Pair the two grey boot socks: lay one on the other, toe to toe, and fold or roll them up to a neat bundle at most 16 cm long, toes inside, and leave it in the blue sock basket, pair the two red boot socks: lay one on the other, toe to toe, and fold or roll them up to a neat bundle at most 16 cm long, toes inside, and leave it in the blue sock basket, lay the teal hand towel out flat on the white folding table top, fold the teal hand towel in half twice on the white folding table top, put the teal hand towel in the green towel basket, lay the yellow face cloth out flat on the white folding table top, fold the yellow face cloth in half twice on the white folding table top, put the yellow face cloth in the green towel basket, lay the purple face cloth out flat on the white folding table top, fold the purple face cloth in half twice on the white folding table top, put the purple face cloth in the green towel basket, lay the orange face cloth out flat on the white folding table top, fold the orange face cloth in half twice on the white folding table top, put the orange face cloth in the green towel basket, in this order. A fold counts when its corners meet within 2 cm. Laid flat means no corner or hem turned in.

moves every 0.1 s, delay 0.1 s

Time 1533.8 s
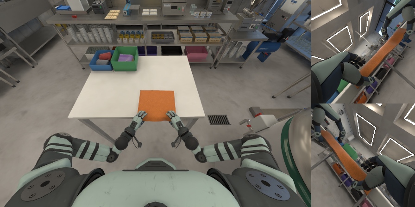C556 R518656328465566567470425558051t513508604i518571605m504573605r490573602e598615276 L475656329536566566469575442045t513487605i518430606m503429605r489428602e394616280 E500556

R501502497 L500501497t500504500
R500502498 L500502499e498503495
R499502499 L500502499e498504493
R499502499 L499502499e498504494
R500502499 L500502499
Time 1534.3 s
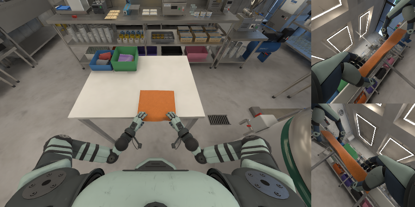C556 R518657327465566567470425558052t513507604i518571605m504572605r490572602e598616275 L475657328536566566469575442052t513493605i518428606m503428605r489428602e394617278 E500556

R500503500 L500502499
Lm500501500
R500501499
L500501500
Li500501500
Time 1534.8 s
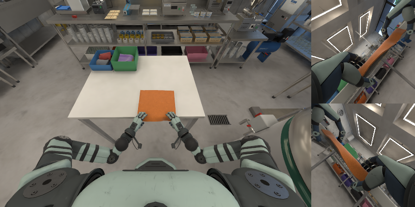C556 R518658328465565567470424558053t513507604i518573605m504573605r490572602e598616275 L475658328536566566469575442053t513493605i518428606m503428605r489428602e394617277 E500556

Rm499498500
Ri500498500
hold
Lm500502501
Rm500497500 Li500502499
Rt500501500i500497500m500498500 Li500501499m500502500r500501500
R500500500501500501500t500504500i500495500m500495500r500496500 L500500500501500500500t500497500i500504500m500505500r500504500
R499500501502500501500t500507500m500498500r500494500 L500499501503500499500i500502501m500501500r500505500
R499499502502500501500t500501500i500499500m500499500r500500499 L501499501503500498500t501486498i500509500m500505499r500505500
R499499502502500501500t500501500i500497500m500497500r500499500e499503497 L501499501503500498500t500500499i500503500m500502500r500501500
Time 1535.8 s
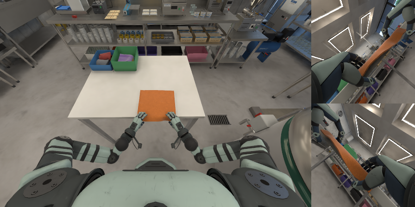C556 R517657328464564568471423556047t513511605i517570605m503571605r490569603e597617275 L475657328537564568470577444049t513491605i518430605m503429606r489432602e394618277 E500556

R500500502503500502500t500509499i500494500m500496500r500497500e499506494 L501500501504500498500t500497500i500502500m500502500r500501500
R500501501504500502500t500499500i500499500m500499500r500499500e498507493 L500501501504500498500t499504500m500502500r500499500e503506495
R500501501505500502500t500499500i500499500m500498500 L500501501504500498500
R500501501504500502500i500499500r500501500e497507494 L500501501504500498500t500502500m500502500e502507493
R500501501504500502500 L500501501504500498500m500502500
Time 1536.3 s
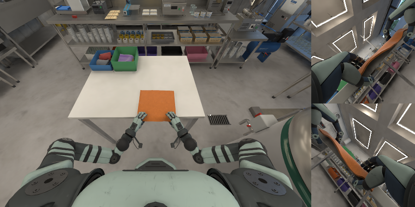C556 R517658329462558572473418551044t513512604i518569605m503569605r490568602e596619273 L476658329539557572472582450044t513488604i518432605m503431605r489432602e396621276 E500556

R500501501504500502500i500498500m501498500e497508494 L500501500504500498500e503508493
R500501501504500503500 L500501501504500497500m500502500
R500501501504500503500e496508494 L500501500504500497500e504508493
R500501501503500501500i500498500 L500500500503500499500i500501500m500502500
R500500500
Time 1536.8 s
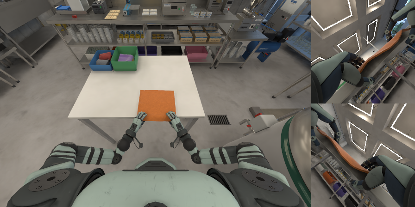C556 R517658330460551576477414545044t513511604i518568605m504568605r490569602e595623270 L476658330542550576476586456045t513489604i518432606m503432605r489432602e397624272 E500556

Rm499498499 L500500500
hold
hold
hold
R500499500498500499500t500501500i500498500m500498500r500499500 L500498500498500501500t500499500m500503499r500501500
R500497500495501498500t500504500i500495500m500496500r500495500 L500497500495500502500t500495500i500505500m500505500r500505500
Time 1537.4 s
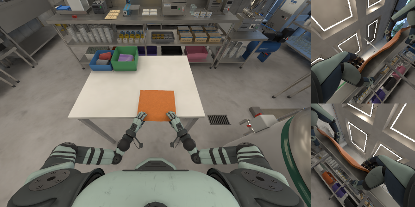C556 R517658330460551576476414545044t513511604i518568605m503568605r490569602e594623270 L476658330541550576476586456044t513489604i518432606m503432605r489432602e397625272 E500556

R500496500494501497500t500505500m500495500 L500496500494500503500m500505500
R499496500494500497500i500495500r500495500 L501496500494500503500t500499500i500502500m500501500r500504500
R499497499495500497500t501509499i500495500m500498500r500495500 L501497500494500503500t500491499i500505499m500503499r500505500
R500498499495500497500t500501500i500499500r500499500 L500497499495500503500t499500500i500502500m500502500r500501500
R500498499495500497500t500504499i500496499m500498500r500498500 L500497499496500502500t500496500i500504500m500502500r500502500
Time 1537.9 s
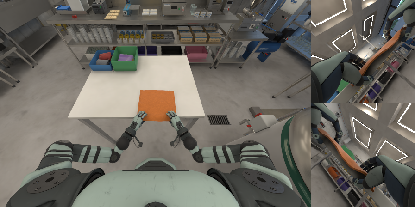C556 R517656330464560571473420553033t513519604i518564605m503564605r490562602e597620271 L476656330538560570471580447034t513483604i518437605m503436605r489438602e394621273 E500556

R500498499496500498500t499497500i500498500r500501500 L500498499496500502500t501489498i500508499m500505499r500504500
Li500509498r500505500
Lt501492499i500507499r500505500
Rm500498500 Lt499500500i500504499m500502500r500504500
Lt499502501i500503500r500504500
Rt500501500i500497499r500498500 Lt499501501i500504500m500502501
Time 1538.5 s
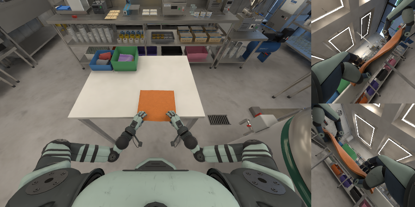C556 R517656330465564569471423557034t512517604i518563606m503563605r490563602e599618271 L476655330537564568470577444021t514474603i518441605m503440604r489443603e393619274 E500556

R501498499499500500500t500504501i500494500m500495500r500495500 L498499499499500501500t500499500m500503500r500504499
R503495498498499499500t500504500r500494500 L497497499t500497499i500505499m500503500r500504499
R504494498t500504500m500495500r500494500 L496496499499500501500t500495499i500507499m500504500r500505499
R505494498499500499500t500505500i500494500m500494500r500494500 L495495499499500501500t500494499
R503495498i500494500m500495500r500494500 L496495499499500501500t500498500i500503500
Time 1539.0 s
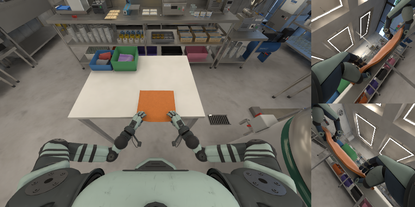C556 R519654329465566567470425558025t513521604i518558606m503558605r490556602e600616271 L475654330536565567469576443015t513472603i518446605m503444605r489447602e391617274 E500556

R501495498499500500500t500504500i500494500m500495500r500494500 L498496498499500500500t500498500i500502500m500502500r500503500
R501496498499500499500t500504500i500493500m500494500r500494500 L499496498499500500500i500502500m500502500
R501496498499500499500t500505500i500493500m500494500r500494500 L499496498t500498499i500503499m500503499r500502500
R501497497t500505500i500493500m500494500r500494500 L500497498499500500500t500496499i500503499r500502500
R501497497t500505500i500493500m500494500r500494500 L499498497t500495499i500503499m500503499
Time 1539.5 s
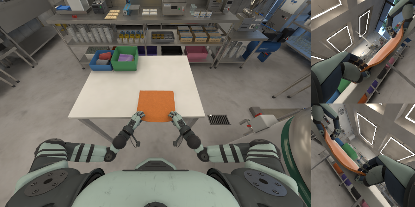C556 R519652329466567566469426560009t513527605i518548606m503549606r490547603e602614271 L474652329536567565468574441008t514470603i518450604m503447604r489451602e389615274 E500556

Rt500505500i500493499m500494500r500494499 L499497497t499503502i500500501m500501501r500502500
R500498498t500505500i500492498m500494500r500494499 Lt499502502i500501501m500503501r500505500
R501498498t500506500m500493499 Lt499501502m500503501
Rt500508499m500493499r500497500 L500499499t499497500i500503500m500504500r500505500
Rt500509498i499494498m501496498 Lt500496500i500504500m500505500r500505500
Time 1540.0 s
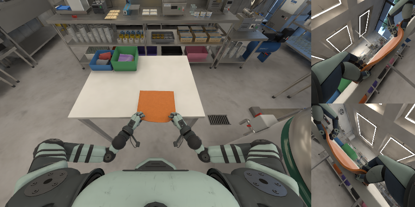C556 R520651328466567566469426560001t513529606i519543606m503543607r490539602e603613270 L474652329536567565468574441006t513470605i518452605m503451605r489456602e389615273 E500556

R500500499t501516495i498490496m501494497 L499498499t500495500m500505500r500505500
Rt502523491i498486494m501492495 Li500505500m500505500
R500499499m501491496 Lt500493500i500505500m500505500
Lt500494499i500507499m500506499
R501500499i501485494 Lt500496499i499508498m500507499r501502499
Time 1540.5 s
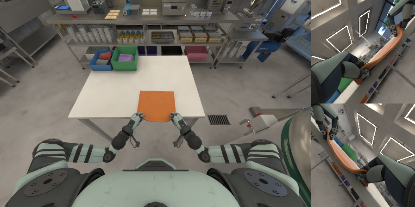C556 R520651328466567566469426559000t511531605i515543605m502542607r490538602e603613270 L473651329536567565468574441002t513469606i518454607m503456607r489460603e389615273 E500556

Lt500488497i499506498m500504498
Lt501480494i498509497m501505497
Lt502473491i498512495m501507496r500501500
L500499499i499514495
hold
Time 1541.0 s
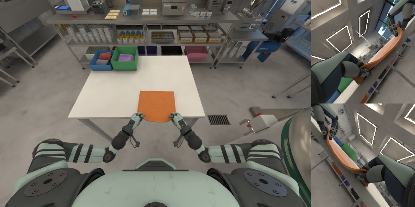C556 R520651328466567566469426559000t513531606i518542605m503542607r490538602e603613270 L473651329536567565468574441000t512468606i516455606m503456607r489461602e389615273 E500556

hold
L500500499t501474491m502510495
hold
R500498499499500500500 L500498499t501473490i494513494m501511494
R500495499498500500500 L500494499499500501500m500512494
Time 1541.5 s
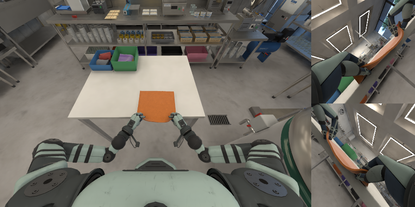C556 R520651328466567566469426560000t513531606i518542605m503542607r490538602e603613270 L473651328536567565468574441000t514468606i522456606m504455608r489461603e389615273 E500556

R500489499497501500500 L500488500497499501500i495515494
R500482500495502500500 L500481501495498500500e495493499
R500477502493503500500 L499476501493497500500
R500476503491504500500e506488502 L499475502492497501500
R499476506489503500500 L500475505490497502500
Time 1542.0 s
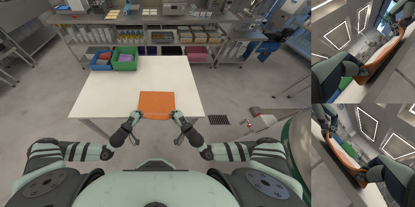C556 R520643328468573560471432567000t513531606i518542605m503541607r490538602e605609271 L473643329533573560470568434000t510468606i514455606m501456607r489462602e386612273 E500556

R499478508487502499500 L500477508487497502500
R499480511487502498500 L501481510486498502500
R498484511487502498500 L502485511487498502500
R499487511488502498500 L501488511489498502500
R499489511489502499500e501457518 L501489510489499501500e499453518
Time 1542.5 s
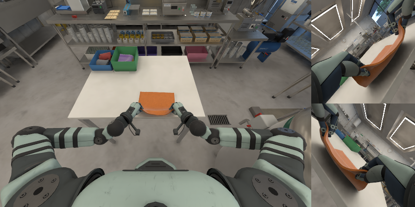C556 R519634333472585544473449582000t513531606i518542605m503541607r490538602e609596276 L474634334528585544471551419000t510468606i514456606m501456607r489462602e383598280 E500556

R500492511490502499500e495458521 L499493511489498502500e505452522
R501494512489502498500e489460523 L497495512489497502500e512456524
R502496514487502498500e484461524 L498496514488498502500e517458524
R502496517485502498500e481463524 L498497517485498503500
R502496519485502497500 L498497519484498503500
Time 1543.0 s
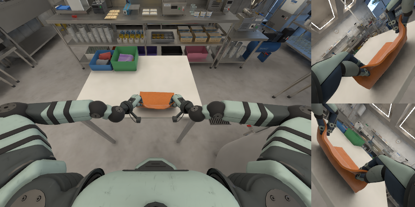C556 R520630340475593528476466591000t513531606i518542605m503541606r490538602e605575286 L474630341525593528473535410000t510468606i514456606m501456607r489462602e387575291 E500556

R502496520484502497500 L499496520484497503500
R501497520484502498500 L500497521484498502500
R501497521484502498500 L500497522484498502500
R500499522485501498500 L500499522485499502500
R500500523485501498500 L500500523485499502500
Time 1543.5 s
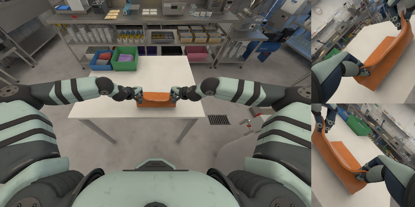C556 R521629351479598501478494597000t513531606i518542605m503541606r490538602e596564295 L474629352521598501476506403000t510468606i514456606m501456607r489462602e397564299 E500556

R500505524485501498500 L501506524485499502500
R501510525485501498500 L501511525485499503500
R501515524486500497500 L501515524485499503500
R501517522487500497500 L501517523486499503500
R501519520487500497500 L501519521487500503500
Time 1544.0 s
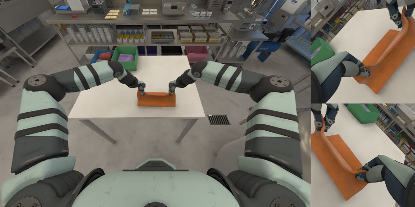C556 R521634363482595474479522595000t513531606i518542605m503541606r490538602e582562304 L474634364517595474478478405000t510468606i514456606m501456607r489462602e411562307 E500556

R501521518488499497500 L501521518488501503500
R500521515491499497500 L501521516491501503500
R500518512495500497500 L500519513495500503500
R501513508498500497500 L499513508498500502500
R501508504 L499508504499500501500
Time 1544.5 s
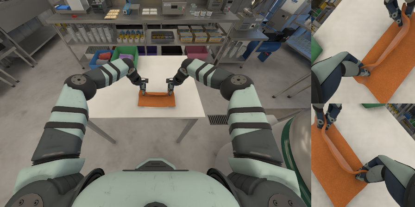C556 R521645370487590458480539590000t513531606i518542605m503541606r490538602e563567311 L474645372512590458478461411000t510468606i514456606m501456607r489462602e432567313 E500556

R500504501500500499500 L499503502500500501500
hold
hold
hold
L500501498
R500500499
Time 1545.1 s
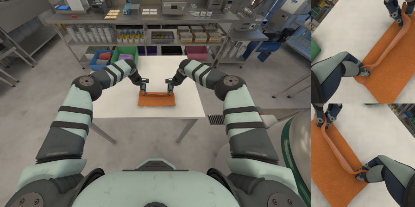C556 R521647372488590457481540590000t513531606i518542605m503541606r490538602e559569312 L474646373511590457478460411000t510468606i514456606m501456607r489462602e436569314 E500556

L500502498
L499501499
R500500498 L499501499
L500500498
hold
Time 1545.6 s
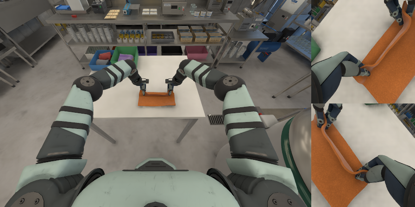C556 R521647372488590457481540590000t513531606i518542605m503541606r490538602e559569312 L474647374511590457478460411000t510468606i514456606m501456607r489462602e437570314 E500556

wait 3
R501499498
L499498497
R501498498
hold
hold
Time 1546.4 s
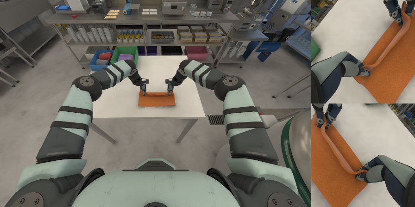C556 R521647372488590457481540590000t513531606i518542605m503541606r490538602e559569312 L474647373511590458478460411000t510468606i514456606m501456607r489462602e436570314 E500556

hold
Rt501520492i498489495m500495497r500502500 Lt504476492i502513495m503508496r500499500
Rt500509496i499501500m500504499r499507500 Lt503489496i503504498m502500497r500493500
Rt500496498i499511500m500512500r499515501 Lt502505498i503492500m501490499r499485500
Rt500492499i500515501m501514500r499519502 Lt502510498i503491499m501488498r499484500
Rt500489500i499514499m501514500r500512500 Lt501512498i502486499m501488499r500488500
Rt500492500i500508499m500507499r501506499 Lt500509499i501491499m501494499r501493500
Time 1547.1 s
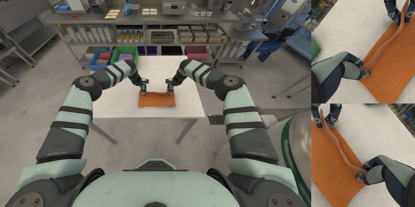C556 R521647372488590457481540590008t513529604i518550606m503550606r489551603e559569312 L474647373511590457478460411008t512470605i517451605m502449606r489450602e436570314 E500556

Rt500497500i500502499 Lt500503500i501496500r501497500
hold
hold
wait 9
Rt500496500i500504500m500504500r500504500 Lt500504500i500496500m500496500r500496500
Rt500493500i500507500m500507500r500508500 Lt500508500i500492500m500493500r500492500
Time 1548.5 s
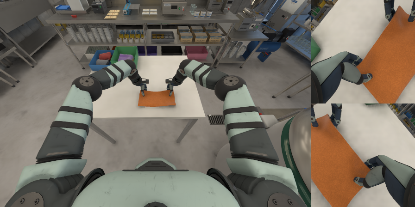C556 R521647372488590457481540590023t513522604i518557605m503557605r490557602e559569312 L474647373511590457478460411023t513478604i518443605m503443605r489443602e436570314 E500556

Rt500490500i500510500m500510500r500510500 Lt500511500i500489500m500490500r500489500
Rt500489500i500511500m500511500r500511500 Lt500512500i500489500m500489500r500489500
Rt500491500m500509500r500508500 Lr500492500
Ri500505500
hold
